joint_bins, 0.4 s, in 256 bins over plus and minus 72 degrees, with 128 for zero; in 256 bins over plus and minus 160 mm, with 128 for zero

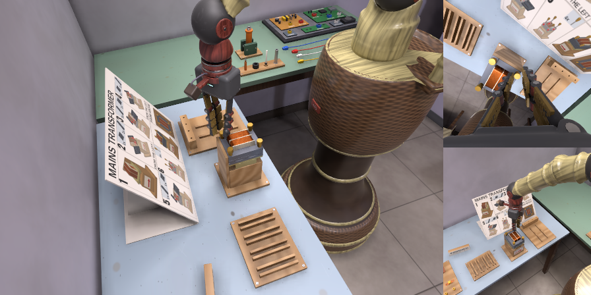R joints -19 14 38 83 -1 45 158, 581 184 182, 0 -1 -100, 65 -76 1, 24. Torso joints 250. Base. Camera 669 705 680, -11 -67 -73, -97 22 -6

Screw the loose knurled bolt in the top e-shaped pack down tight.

128 127 127 128 128 130 128 46 128 128 128 128
